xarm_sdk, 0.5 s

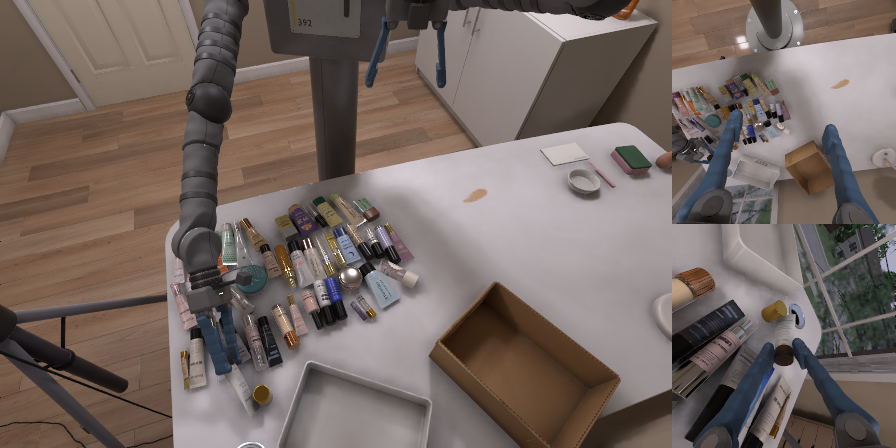R 856 -51 58, 74 43 -51, 59 -6 80, 27. L 354 218 413, 0 0 -100, -16 99 0, 124. Camera 1012 218 818, -57 -13 -81, -20 98 -2
right.set_servo_cartesian([856.2, -51.5, 58.3, 122.6, -17.2, 109.1])
right.set_gripper_position(188)
left.set_servo_cartesian([354.1, 217.7, 412.8, -179.9, -0.1, -170.6])
left.set_gripper_position(850)

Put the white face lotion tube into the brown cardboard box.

right.set_servo_cartesian([852.9, -49.7, 58.3, 122.6, -17.2, 111.2])
right.set_gripper_position(0)
